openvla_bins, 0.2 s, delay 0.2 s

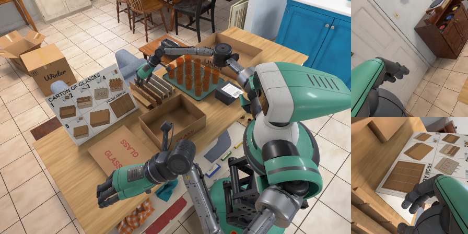R -184 -201 1351, -17 43 89, -74 53 -40, 22, tips 15 29 124, 24 65 125, 6 65 126, -10 40 67, -21 39 60. L -131 196 602, -22 67 71, 97 5 25, 96, tips 15 12 123, 21 -106 124, 4 -106 125, -13 -107 122, -28 -104 102. Base. Camera 1029, -5 -66 -75

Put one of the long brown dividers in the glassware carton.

126 148 147 128 127 127 57 128 128 128 128 128 128 128 128 128 128 128 128 128 128 128 128 128 128 128 128 128 255 128 128 128 128 128 128 128 128 128 128 128 128 128 128 128 128 128 128
